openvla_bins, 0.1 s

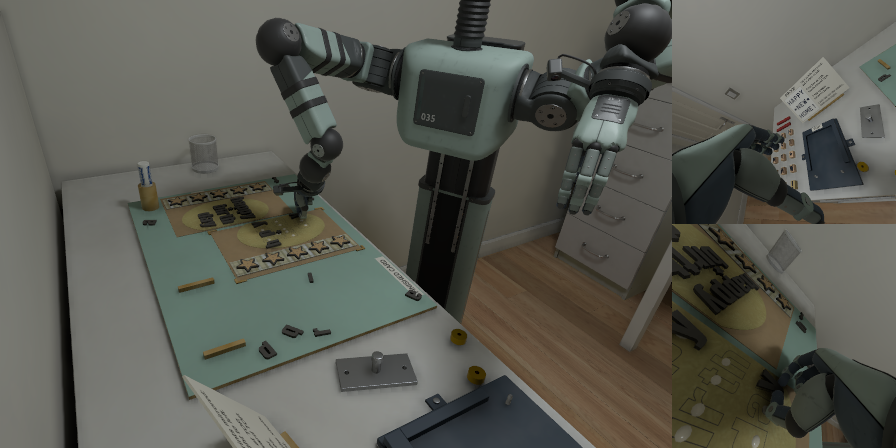R -90 -22 1160, -5 86 51, -23 -50 83, 2, tips 15 28 91, 17 47 92, 5 38 53, -9 36 46. L 304 -46 579, -5 86 51, 52 -41 75, 81, tips 13 10 103, 18 -89 104, 3 -89 105, -11 -90 102. Base. Camera 584, 5 -86 -50

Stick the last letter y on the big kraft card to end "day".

128 128 128 128 128 128 22 128 126 128 128 130 128 128 128 128 128 128 128 128 128 128 128 128 128 255 128 128 128 128 128 128 128 128 128 128 128 128 128 128 128
